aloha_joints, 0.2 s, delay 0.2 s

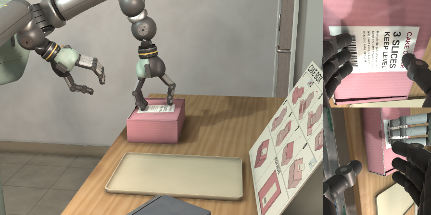R joints 90 17 -74 134 -85 -35 173, 441 97 162, 54 53 -65, 64 25 73, 39, tips 0 -29 145, 23 27 147, 0 27 147, -23 28 147. L joints 121 30 -122 95 -71 16 -5, 595 207 94, 13 6 -99, 91 38 14, 67, tips 0 43 145, 23 -40 147, 0 -42 147, -23 -41 147. Torso joints 662. Base. Camera 1312 -957 508, -49 82 -30, 86 51 -2
[2.103, 0.516, -2.126, 1.661, -1.245, 0.287, -0.090, 0.53, 0.000, 0.043, 0.145, 0.023, -0.040, 0.147, 0.000, -0.042, 0.147, -0.023, -0.041, 0.147, 1.575, 0.300, -1.289, 2.345, -1.477, -0.615, 3.021, 0.31, 0.000, -0.029, 0.145, 0.023, 0.027, 0.147, 0.000, 0.027, 0.147, -0.023, 0.028, 0.147, 0.662, 0.000, 0.000, 0.000]

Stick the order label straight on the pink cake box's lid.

[2.101, 0.521, -2.124, 1.691, -1.246, 0.270, -0.069, 0.56, 0.000, 0.043, 0.145, 0.023, -0.044, 0.147, 0.000, -0.046, 0.147, -0.023, -0.047, 0.147, 1.575, 0.300, -1.289, 2.344, -1.478, -0.614, 3.021, 0.31, 0.000, -0.030, 0.145, 0.023, 0.027, 0.147, 0.000, 0.027, 0.147, -0.023, 0.028, 0.147, 0.662, 0.000, 0.000, 0.000]
